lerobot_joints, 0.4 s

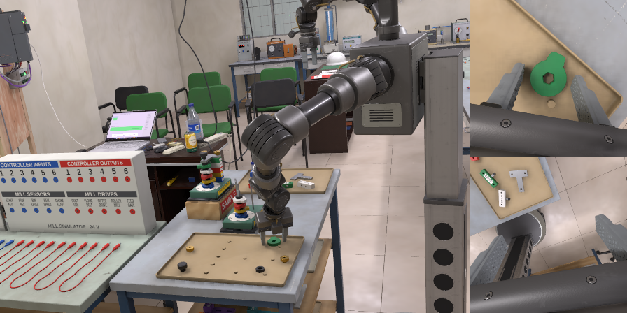R joints -26 140 34 100 -77 42 131, 469 -425 488, 0 0 -100, 0 -100 0, 110. L joints 69 65 -124 116 -16 -20 -114, 373 325 21, 25 -35 -90, -81 -59 1, 59. Torso joints 831. Base. Camera -280 1692 746, 47 -84 -27, -88 -45 -12
{"right_j1.pos": -26.4, "right_j2.pos": 139.8, "right_j3.pos": 33.5, "right_j4.pos": 100.0, "right_j5.pos": -76.9, "right_j6.pos": 41.7, "right_j7.pos": 131.1, "right_grip.pos": 100, "left_j1.pos": 68.7, "left_j2.pos": 65.1, "left_j3.pos": -123.7, "left_j4.pos": 116.1, "left_j5.pos": -15.9, "left_j6.pos": -20.3, "left_j7.pos": -114.2, "left_grip.pos": 54, "t1.pos": 830.6, "forward.pos": 0.0, "left.pos": 0.0, "turn_left.pos": 0.0}

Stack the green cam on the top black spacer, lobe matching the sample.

{"right_j1.pos": -26.4, "right_j2.pos": 139.8, "right_j3.pos": 33.5, "right_j4.pos": 99.9, "right_j5.pos": -76.9, "right_j6.pos": 41.7, "right_j7.pos": 131.1, "right_grip.pos": 100, "left_j1.pos": 68.5, "left_j2.pos": 65.3, "left_j3.pos": -123.7, "left_j4.pos": 116.5, "left_j5.pos": -15.3, "left_j6.pos": -20.8, "left_j7.pos": -114.7, "left_grip.pos": 25, "t1.pos": 830.6, "forward.pos": 0.0, "left.pos": 0.0, "turn_left.pos": 0.0}
